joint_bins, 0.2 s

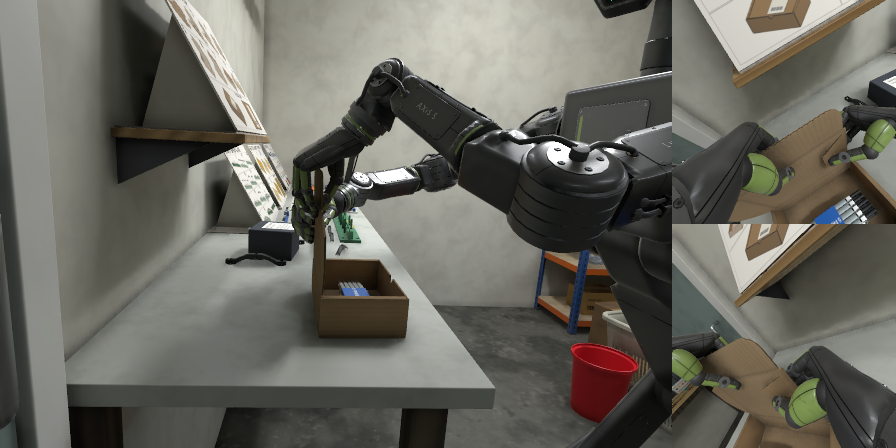R joints 58 47 -71 88 129 -18 16, 578 -81 996, -4 95 -31, 100 4 1, 2, tips 15 32 123, 21 50 124, 2 49 124, -13 49 122, -28 49 109. L joints 72 15 -58 89 43 -87 60, 574 -8 1039, -1 -21 -98, -100 5 0, 0, tips 16 -39 124, 21 -51 124, 6 -50 125, -12 -49 121, -26 -48 109. Torso joints 433. Base. Camera 592 681 1144, -7 -98 -19, -100 6 5

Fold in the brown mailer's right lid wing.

125 127 130 127 129 127 125 0 128 128 128 128 128 128 128 127 128 128 128 128 128 128 128 128 128 128 128 128 128 128 0 128 128 128 128 128 128 128 128 127 128 128 128 128 128 128 128 128 128 128
